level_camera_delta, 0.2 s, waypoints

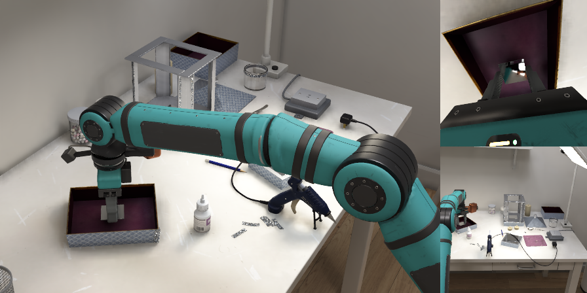R -204 919 1153, 0 100 0, -13 0 99, 49. Camera 1714, 2 54 84, 100 -4 0

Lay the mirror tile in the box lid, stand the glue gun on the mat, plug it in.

R500521500500499501496
